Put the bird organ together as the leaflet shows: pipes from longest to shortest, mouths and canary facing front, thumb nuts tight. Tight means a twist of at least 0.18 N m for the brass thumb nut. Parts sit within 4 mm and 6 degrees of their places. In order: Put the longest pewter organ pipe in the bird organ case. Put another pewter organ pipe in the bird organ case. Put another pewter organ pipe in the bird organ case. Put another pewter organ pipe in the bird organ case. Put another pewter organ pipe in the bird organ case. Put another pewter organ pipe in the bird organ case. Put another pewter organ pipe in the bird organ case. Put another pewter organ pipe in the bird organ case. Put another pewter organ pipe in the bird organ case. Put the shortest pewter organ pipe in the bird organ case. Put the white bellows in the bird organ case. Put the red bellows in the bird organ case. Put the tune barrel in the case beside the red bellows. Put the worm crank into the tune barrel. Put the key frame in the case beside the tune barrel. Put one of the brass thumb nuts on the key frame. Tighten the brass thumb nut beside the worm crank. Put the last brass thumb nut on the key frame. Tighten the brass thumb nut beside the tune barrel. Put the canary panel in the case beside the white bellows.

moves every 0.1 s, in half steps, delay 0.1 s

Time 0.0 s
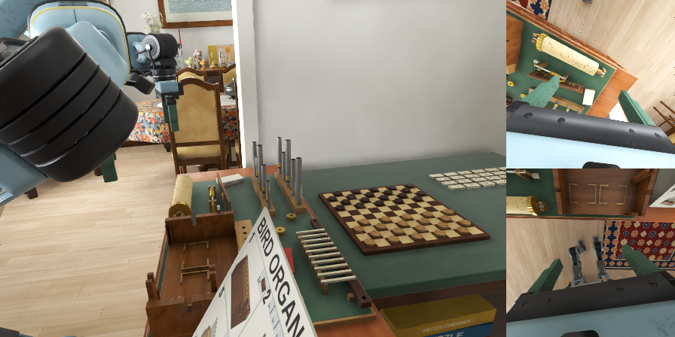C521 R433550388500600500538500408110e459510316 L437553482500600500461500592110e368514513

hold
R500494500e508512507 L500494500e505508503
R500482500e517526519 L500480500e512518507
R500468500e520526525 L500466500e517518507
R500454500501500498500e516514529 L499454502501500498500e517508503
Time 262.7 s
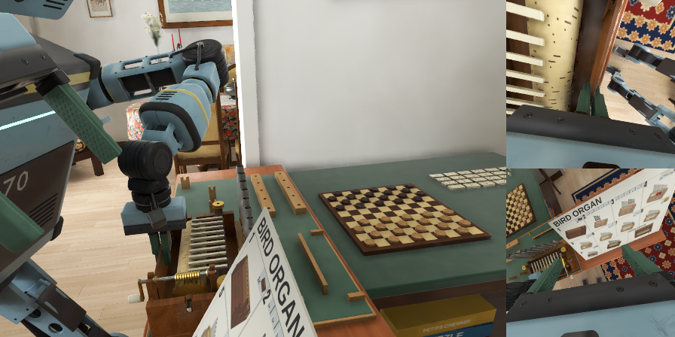C521 R466525306549587507495511401110e403512243 L449601385500600500401500486004e471510451

hold
L500500500
hold
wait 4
L500500500500500500518
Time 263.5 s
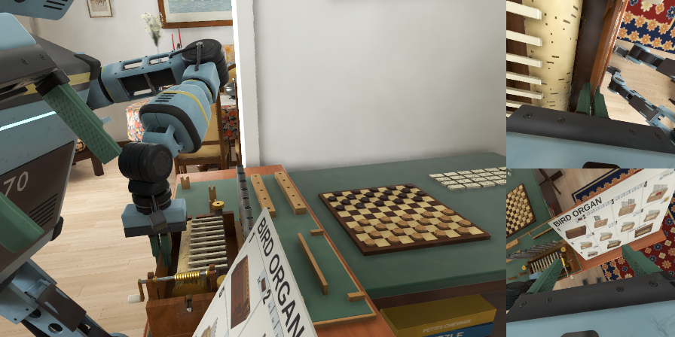C521 R466525306549587507495511401110e403512243 L449601385500600500401500486004e471510450

hold
hold
hold
L500496500
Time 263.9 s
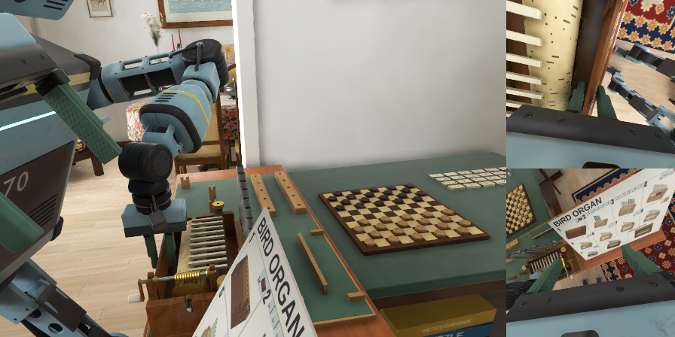C521 R466525306549587507495511401110e403512243 L449601385500600500401500486022e471510450

L500480500
L502462500
L502444502
L500434508500500500540
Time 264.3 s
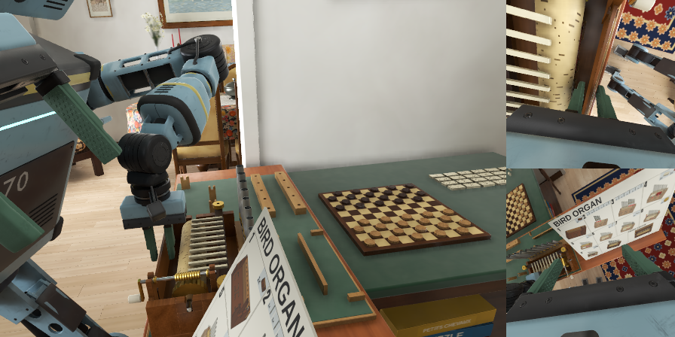C521 R466525306549587507495511401110e403512243 L450596385500600500401500486022e471508451

L504432532500500500540
L509436561500500500540
L512444581500500500540
L514454591502500500526
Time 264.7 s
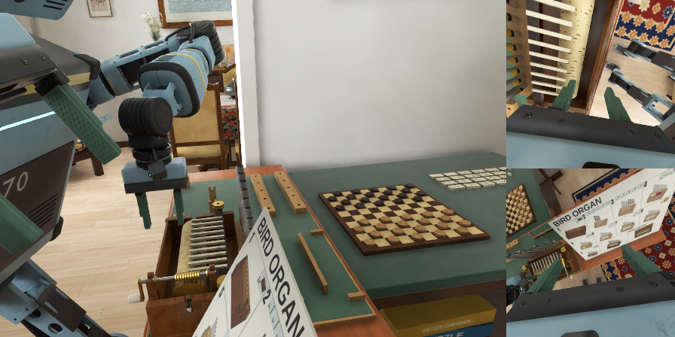C521 R466525306549587507495511401110e403512243 L451581394500600499401500486061e468499462

L513458595
L514460593e447486608
L515462595e437490605
L515460595e429496603
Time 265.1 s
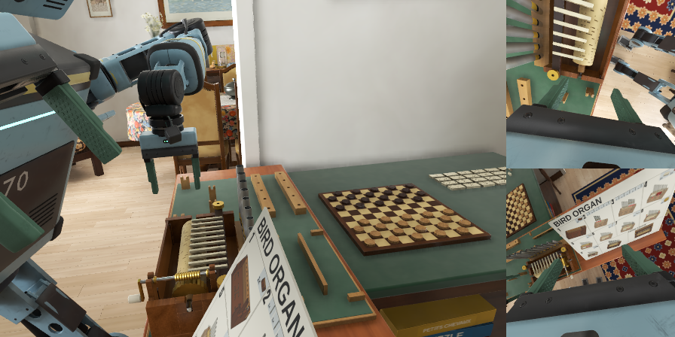C521 R466525306549587507495511401110e403512243 L454572414500600500401500486080e458495486

L518458593
L516460587
L513470567
L508480542
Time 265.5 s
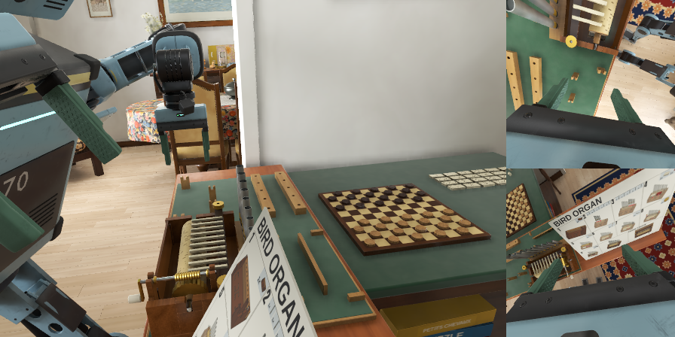C521 R465525307549587507495511401110e403512243 L458563434500600499401500486080e442497507

L505490520
hold
hold
hold
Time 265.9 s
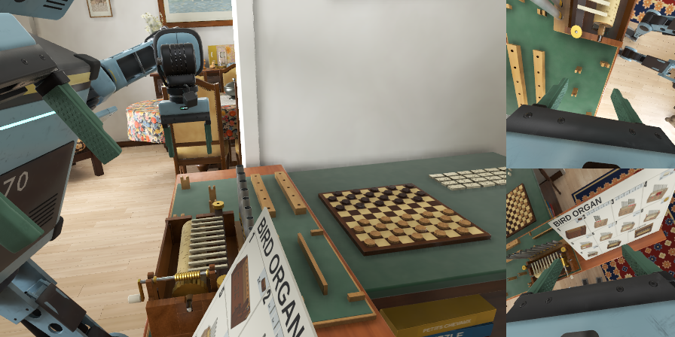C521 R466525306549587507495511401110e403512243 L458561438500600500401500486080e437498512

hold
hold
hold
hold
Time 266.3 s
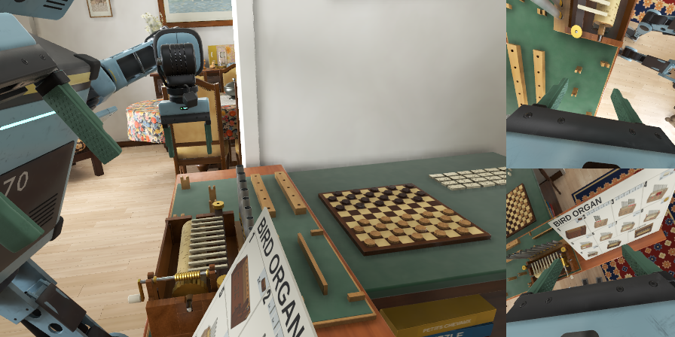C521 R466525306549587507495511401110e403512243 L458561438500600500401500486080e437498512

hold
hold
hold
hold
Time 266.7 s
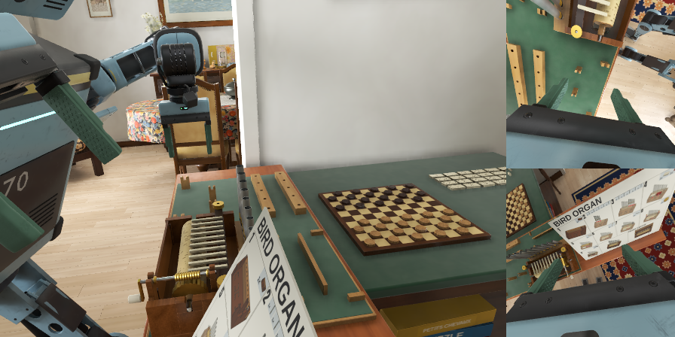C521 R466525306549587507495511401110e403512243 L458561438500600500401500486080e437498512

done
